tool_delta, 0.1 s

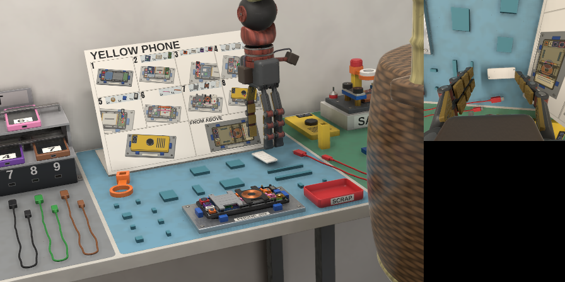R 79 516 1494, 0 100 -1, -43 1 90, 85. Base. Camera 1386, -2 33 94, 100 7 0

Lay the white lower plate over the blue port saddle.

R487515510500499499500 B500500500
